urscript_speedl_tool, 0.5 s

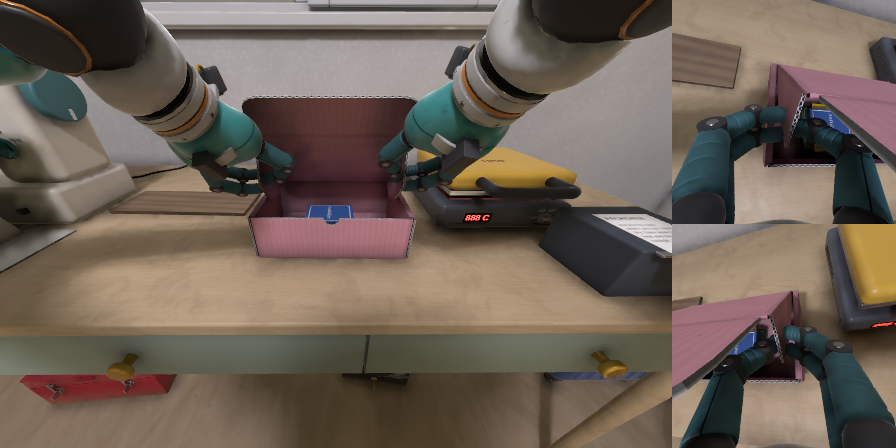R 97 108 308, -14 69 71, 98 18 2, 0, tips 0 -9 145, 12 6 146, -12 7 147. L -107 124 321, 15 70 70, 98 -18 -4, 0, tips 0 10 129, 12 -6 131, -12 -7 130. Base. Head 0 31. Camera 988, 0 52 85, 100 0 0

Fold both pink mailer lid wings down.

speedl(in_tool([0.000, 0.000, 0.000, 0.00, 0.00, 0.00]), a=5) # right
rq_move(232) # right
set_thumb([0.000, -0.040, 0.013]) # right
set_index([0.000, 0.032, 0.005]) # right
set_middle([0.000, 0.045, 0.012]) # right
speedl(in_tool([0.000, 0.000, 0.000, 0.00, 0.00, 0.00]), a=5) # left
rq_move(255) # left
set_thumb([0.000, 0.000, 0.000]) # left
set_index([0.000, 0.000, 0.000]) # left
set_middle([0.000, 0.000, 0.000]) # left
set_base([0.000, 0.000, 0.000])
set_head([0.00, 0.00])
